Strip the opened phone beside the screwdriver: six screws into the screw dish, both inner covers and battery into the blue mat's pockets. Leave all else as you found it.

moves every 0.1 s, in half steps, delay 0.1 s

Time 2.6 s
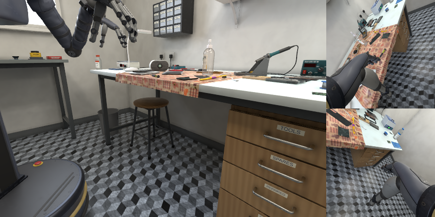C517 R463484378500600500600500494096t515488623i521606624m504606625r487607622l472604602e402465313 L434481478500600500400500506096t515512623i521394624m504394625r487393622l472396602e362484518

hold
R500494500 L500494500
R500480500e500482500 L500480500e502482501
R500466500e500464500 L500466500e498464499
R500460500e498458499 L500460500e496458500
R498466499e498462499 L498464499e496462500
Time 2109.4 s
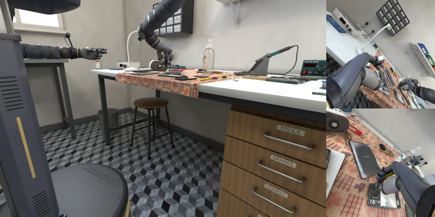C517 R502508502514599509581483557002t516538624i524557625m506553625r490542556l478542551e519433422 L403486529597500475475500403035t515478624i524428625m506428625r490460566l478461559e312483448

R504518493499460502500r499501500
R504518493497460501500i497490496
R503518495497460501500e515484474
R503518495497460501500
R503518495497460501500
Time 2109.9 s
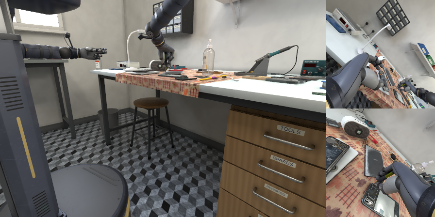C517 R502508502509599514554484583002t516538624i524557625m506554624r490543556l478542551e524429414 L403486529597500475475500403035t515478624i524428625m506428625r490460566l478461559e312483448

R505518496497460501500
R505518496497460501500
R505518496499464502500
R505518496499468502500
R505518496497470501500e501480506
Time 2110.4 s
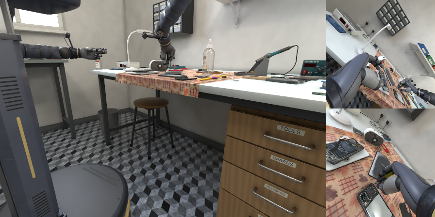C517 R502508502504599516521484596003t516538624i524557625m506554624r489543556l478542551e527424408 L403486529597500475475500403035t515478624i524428625m506428625r490460566l478461559e312483448

R505518496497474501500
R502518497497480501500
R502518497497484501500
R502518497498488499500
R502518497498492499500
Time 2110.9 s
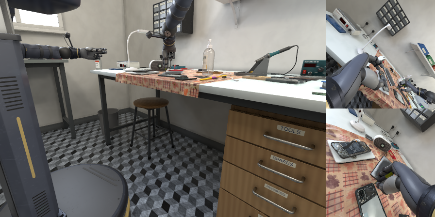C517 R503508502500599516499484599002t516538624i524557625m506554624r489543556l478542551e527418409 L403486529597500475475500403035t515478624i524428625m506428625r490460566l478461559e312483448

hold
hold
R504516498t500511496i498491497m500497499
R501514498497504501500t500504499i499497499m500499500
R501514498497520501500t500499500i500501500m500501500
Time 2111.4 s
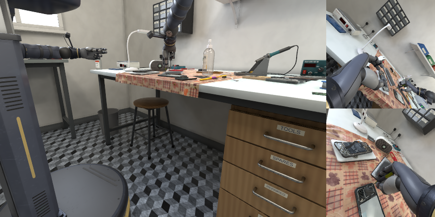C517 R503508502500599517496483599003t516538624i524558626m506554625r489543556l478542551e527418409 L403486529597500475475500403035t515478624i524428625m506428625r490460566l478461559e312483448

R499514497497540501500t500498500i500502500m500502500
R497514498497562501500t500497500i500503500m500504500e492546505
R496514500497578501500t500496500i500504500m500504500e484550525
R496514500498584499500t500493500i500507499m500510500r500498503l501498504e475552543
R496514500498584499500i500505499m500509500r500499503l500499503e467544559
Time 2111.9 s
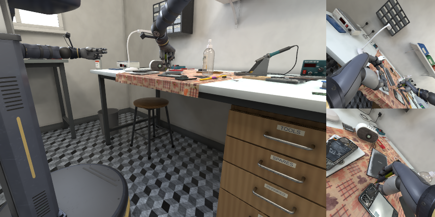C517 R503508502507599514545484588012t516533624i524562626m506558625r489543556l478542551e526426410 L403486529597500475475500403035t515478624i524428625m506428625r490460566l478461559e312483448

R494514501500584500500i500503500r500498506l501498506e458542568
R496514502500586500500m500502500l500499503e451542573
R496514502497586501500m500500501l500500503e443542573
R496514502497582501500i500499500r500500502l500500502e441538566
R496514502497568501500r500500502
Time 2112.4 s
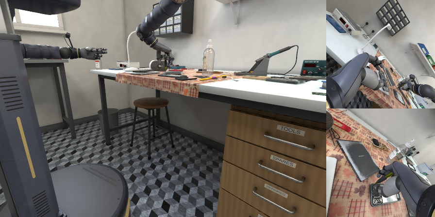C517 R502508502515599505595484528023t515529624i524566626m506566625r490541562l478540557e515437427 L403486529597500475475500403035t515478624i524428625m506428625r490460566l478461559e312483448

R499514502497552501500
R500514500497530501500r500500502l501500501
Rl501500501
R499514497
hold
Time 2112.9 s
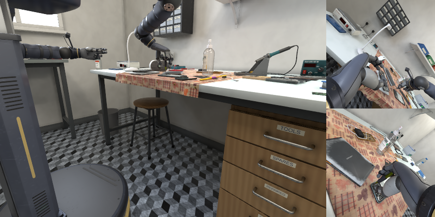C517 R502508503516599500599484497022t515528624i524566625m506566626r490541565l479539559e506441436 L403486529597500475475500403035t515478624i524428625m506428625r490460566l478461559e312483448

hold
Rr500499501
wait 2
Rt500503501i500495500m500494500
hold
Rt500504501i500494500m500494500
Rt499505500i500494500m500494500
Rt499506500i500495500
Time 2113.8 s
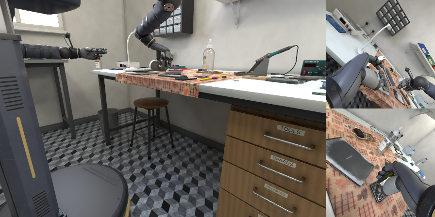C517 R502508503516599500599484497014t516531625i524561626m506560626r490540566l479540559e506441436 L403486529597500475475500403035t515478624i524428625m506428625r490460566l478461559e312483448

Rt500502499i500499499m500499499
Rt501507497i499497498m500497497r500501498l500500499
Rt501512495i498494497m500495496r500500497l500500497
R501516498t502517494i498491497m500493497l501500497
R501518498i498491497m500493497r500500497
